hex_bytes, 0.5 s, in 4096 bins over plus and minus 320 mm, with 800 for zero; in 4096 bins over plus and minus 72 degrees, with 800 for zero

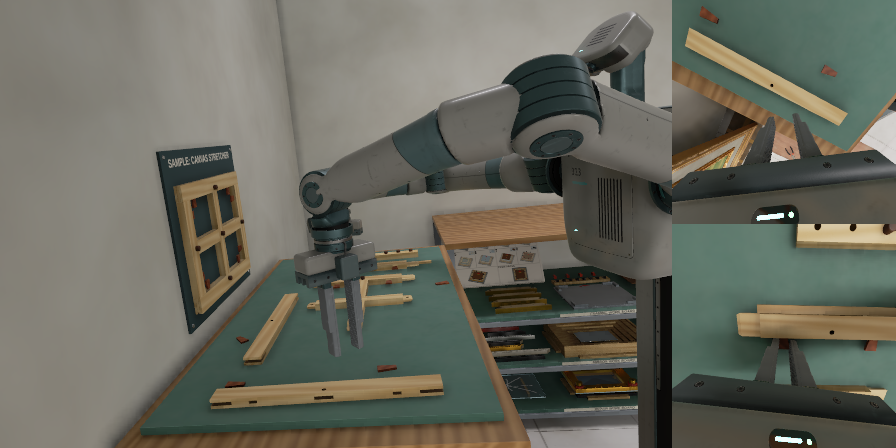R -15 441 1597, 0 100 -3, 97 -1 -24, 19. L -24 340 773, 0 100 0, 86 0 51, 33. Base. Camera 1314, -2 17 98, 99 12 0

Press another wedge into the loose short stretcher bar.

7BF8097F4800800800FFD804801800800800800BE08007FF7FE
